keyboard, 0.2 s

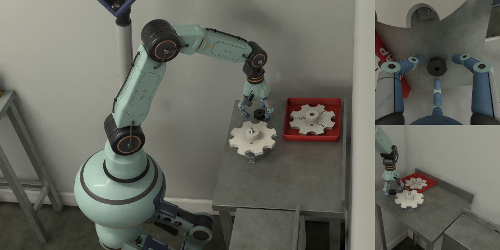R 30 1399 1589, -1 100 -1, -61 0 79, 67, tips 0 -41 147, 36 21 146, -36 21 147. Camera 1425, -11 66 74, 99 16 0

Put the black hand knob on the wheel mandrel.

> f3 x1
